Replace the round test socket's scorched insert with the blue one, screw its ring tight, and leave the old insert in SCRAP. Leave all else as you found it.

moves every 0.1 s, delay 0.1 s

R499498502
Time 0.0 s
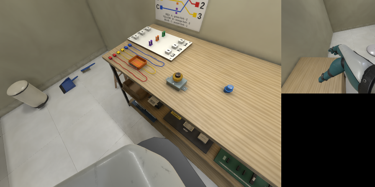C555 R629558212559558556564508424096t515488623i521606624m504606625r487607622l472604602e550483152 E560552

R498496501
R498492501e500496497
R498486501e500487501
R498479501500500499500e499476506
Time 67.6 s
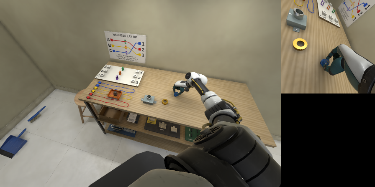C548 R575668403500600500432500573010t516530624i517564625m507545563r490543556l478542551e583598310 E469548

R490466496500503500500
R478458493500506500500
R464464489499510500500
R451473486499514500500
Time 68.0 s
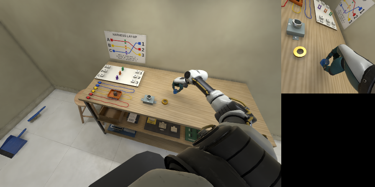C548 R569657402500600500436500577010t517530624i517564625m507545563r490543556l478542551e591594306 E469548

R445483485500517500500
R442490485500518501500
R441493486500519501500
R441493486500519500500
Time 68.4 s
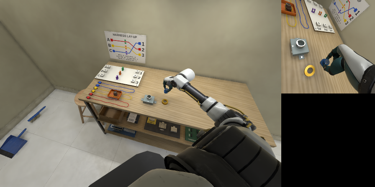C548 R548650396500600500455500589010t517530624i517564625m507545563r490543556l478542551e591600301 E469548

R442494486500519500500
R445495487500518500500
R448499487500517500500
R464506491500513499500
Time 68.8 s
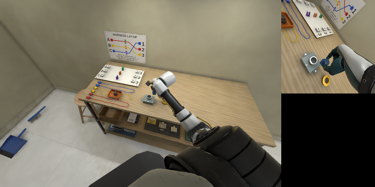C548 R525649391499600500480500598010t517530624i517564625m507545563r490543556l478542551e567619297 E469548

R483514495500507499500
R496512498500503499500
hold
hold
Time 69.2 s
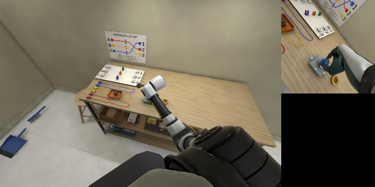C548 R519653389500600500490500599010t517530624i517564625m507545563r490543556l478542551e552625294 E469548

hold
hold
R499499500501497499500
R500501500501495499500
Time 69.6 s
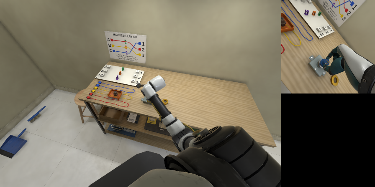C548 R519653389500600500489500599010t517530624i517564625m507545563r490543556l478542551e551625293 E469548

R501502500501496499500
R500502499
R499502499
R499502499
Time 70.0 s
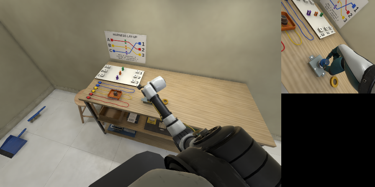C548 R519654389501600501485499599010t517530624i517564625m507545563r490543556l478542551e552625293 E469548

hold
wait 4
R500499499
R500499500
hold
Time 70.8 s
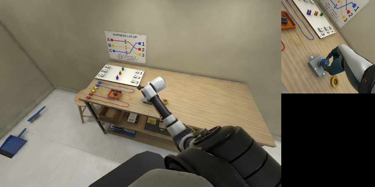C548 R519655390501600501485499599010t517530624i517564625m507545563r490543556l478542551e552626293 E469548

hold
hold
R499501499
R499504499
R500506499
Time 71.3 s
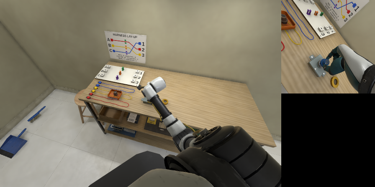C548 R519656390501600501485499599010t517530624i517564625m507545563r490543556l478542551e552625293 E469548

R500505499
R500504499
R499502499t501513496i501487496
Rt500504499i500496499
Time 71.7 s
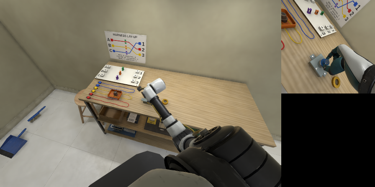C548 R519658390501600501485499599010t517530624i517563625m507545563r490543556l478542551e552626292 E469548

Rt500499500i500501500
Rt500497500i501503500
Rt500495500i501505500
Rt499490500i500510500m500499505r500498504l500499501
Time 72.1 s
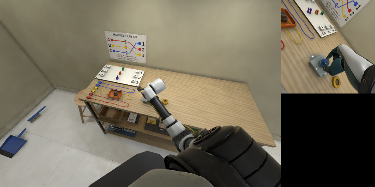C548 R519658390501600501485499599014t517527624i517566625m507545563r490543556l478542551e552626292 E469548

Ri499508500m500500506l501498505
Rt498495500i498505500m500500506r500498507l500499504
R499497499m500500506r500500504l500499503
R499494499t499500501r500500502l500500502
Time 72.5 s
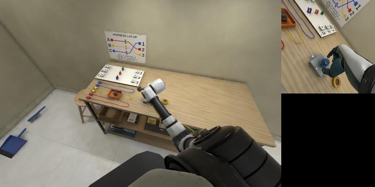C548 R519659390501600501485499599026t516518624i516575625m507545569r490541562l478540555e552626292 E469548

R500490499m500499504r500500502
R500485499l500500502
R500482499r500500502
R499486500r500500502l500500502
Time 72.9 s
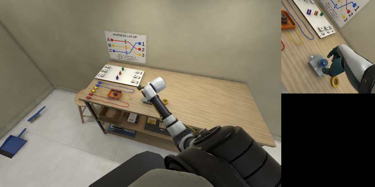C548 R519655390501600501485499599026t515518625i515575625m507544574r490541564l478540557e552626293 E469548

R499493499
Rr500499501l501500501
R499498499
Rl501499501
Rt500499500i500502501m500500501
Rt500493501i501510502m499501512
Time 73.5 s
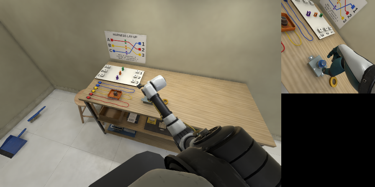C548 R519652390501600501485499599026t515518625i515575625m507543574r490540566l479539559e553625294 E469548

Rt500482501i504517502m498510532
Rt500476499i505524499m499538546
Rt500477497i506520497m501559537
Rt500485497i505513497m502544519
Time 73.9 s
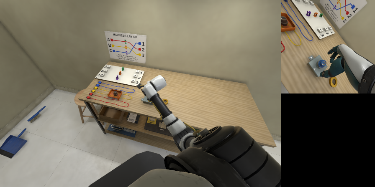C548 R519652390501600501485499599067t515499625i519597626m504565617r490540566l479539560e553625294 E469548

Rm501526502
Rm500511499
hold
hold
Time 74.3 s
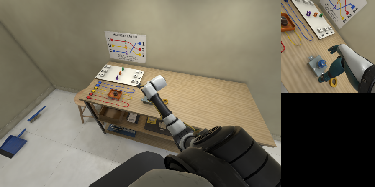C548 R519652390501600501485499599096t515488623i523606624m506604625r490540566l479539560e553625294 E469548

hold
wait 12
R505497498500494500500t500509502i500494501m500495500
R510496498500488500500t500518502i500484501m500488500
R515495497500483500500t500516501m500488500
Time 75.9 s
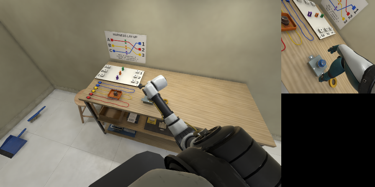C548 R520652389501600501480499598096t515492624i523602625m506603625r490540566l479539560e554625294 E469548

R517496497500481500500t500511500i500488500m500488500
R518495497500480500500t500503500m500489500
R518496497500480501500t500504500i500495500m500495500
R518496496499480501500m500495500
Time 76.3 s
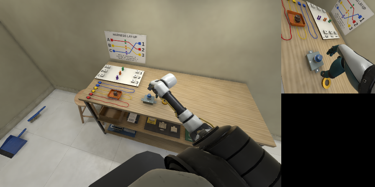C548 R527651389501600502455499589066t515506625i523587625m506587625r490540566l479539560e570618295 E469548

R519497496499479500500t500506500m500499500l500500499
R519498497500479500500t500501500m500498500l500501500
R519501497500480501500t500505500i500496500m500497500l500500499
R520503497499480501500t500499500i501500500m500499500l500500501
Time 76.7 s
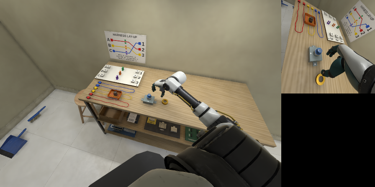C548 R534651388501600501431499573060t515510625i523584625m506585625r490540566l479539559e585607298 E469548

R520504497499480500500
R521507497500480500500i500502500
R521511496500480500500
R521515497499480500500
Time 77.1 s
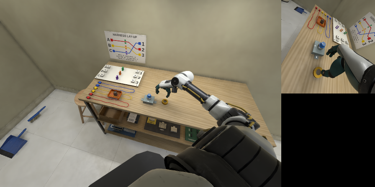C548 R543654387500600501414500551060t515510625i524584625m506584625r490540566l479539560e592597301 E469548

R518518497499480500500
R511521498500482500500
R505522498500484500500
R500515499500490500500
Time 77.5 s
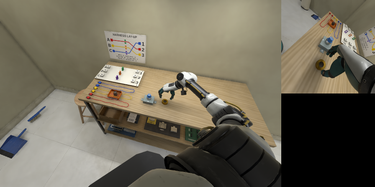C548 R549662386500600500404500527060t515510625i523584625m506584625r490540566l479539560e589598304 E469548

R499505499
hold
hold
R500508499t500503500i500498500m500498500l500500499
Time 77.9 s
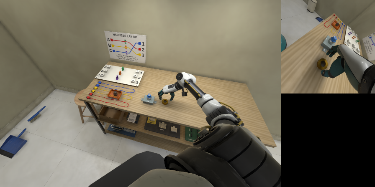C548 R550665386499600500402499521060t515510625i523584625m506584625r490540566l479539560e585601306 E469548

R500517499t501510499i500495500m500495499r500501498l500500498
R499520499500500499500t500504500i500497500m500498500r500501500l500500499
R499514499t501512499i500493500m500493499r500501498l500500498
R499507499t499496500i500501500m500501500r500500501l500500501
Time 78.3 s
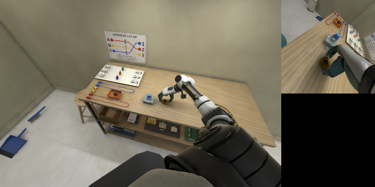C548 R550672386500600500402500521050t515516624i523581625m506581625r490541565l478539559e581604306 E469548

R500501499
Rt499492500m500503501
Rt500504500i500495500m500494500
Rt500505500i500490500m500490500
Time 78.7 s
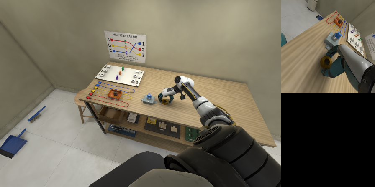C548 R550673386500600500402500521054t515512624i523581625m506581625r490540566l478539559e580605307 E469548

Ri500495500m500495500
Rt500500501i500495500
Rt501511499m500497499r500500499l501500499
Rt502524495i499490498m500490497r500500497l501500497
Rt503533490i498486496m500486495
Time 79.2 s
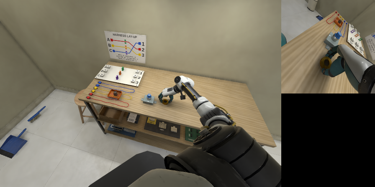C548 R550673386500600500402500521044t515516625i524574626m506575625r490540566l478539559e580605307 E469548

Rt503530491i498485496r500500497l501500497
Rt502530491i498483496m500484495r500500497l501501498
Rt502529492m500484496l501501498
Rt502528492i498484497m500485496r500500497l500500498
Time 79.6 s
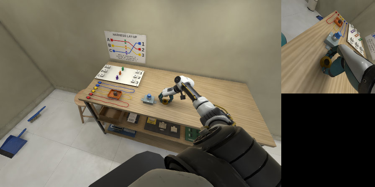C548 R550673386500600500402500521040t515520624i524574625m506574625r490540562l479539556e580605307 E469548

Rt502526493i498485497m500486496l500500498
R499491499500498500500t502523495i498487498m500488497r500501497l500500498
R499476499500494500500t501521495i498488498m500489497l500501498
R498461499501489500500t501520496i499489498m500490497
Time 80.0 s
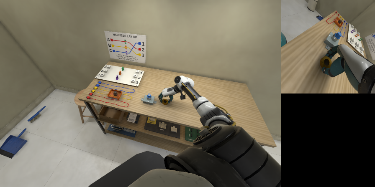C548 R550672386500600500402500520040t515519624i524574625m506574625r491541559l479540553e580605307 E469548

R496451499500485500500t501519496i499490498m500491497r499501498l500501499
R488455500500482500500t501518496l500501499
R478465502500481500500m500492498r499501499
R469478503500481500500t501519496m500491498r500501499
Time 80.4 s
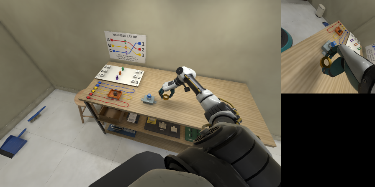C548 R548656386500600501400500502040t515518624i524574626m506573625r490542556l478541551e583599310 E469548

R464487503499481500500t502521496i498489498
R461492504499480500500
R459494504500480500500t502521495m500490497r500501500
R460495504500481500500
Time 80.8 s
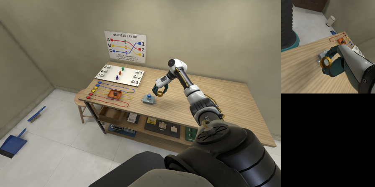C548 R535650387500600500403500475040t515518624i524574626m506574625r490543556l478541551e567602318 E469548

R462497503500481499500
R470502502500483499500
R481509500500486499500
R493514499501489499500
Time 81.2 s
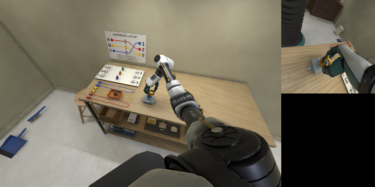C548 R520650389500600500413500451040t515519624i524574626m506574625r490543556l478541551e547600326 E469548

R498513498501492500500
R500508498
hold
hold
